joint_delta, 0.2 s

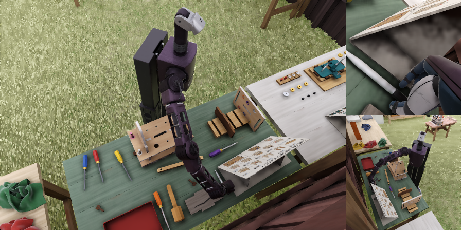R joints 54 52 -95 39 -23 47 79, 497 -387 13, 4 4 -100, 66 75 6, 15, tips 12 20 104, 13 59 105, 6 37 62, -8 34 55, -17 32 50. Torso joints 778. Base. Camera 307 -750 1300, -18 46 -87, 93 38 1

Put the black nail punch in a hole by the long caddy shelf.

R499499501499501501499496t500504500i499496500m500500500r499500500l499500500 B500500500
